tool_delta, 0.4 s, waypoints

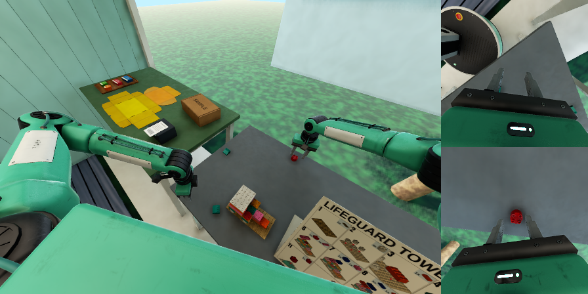R 417 620 500, 1 100 0, -91 0 42, 48. L -131 589 272, 0 100 0, 0 0 100, 48. Base. Head 15 48. Camera 669, 0 74 67, 100 0 0

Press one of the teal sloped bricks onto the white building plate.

R500501500 L490496499 B500500500 E499500
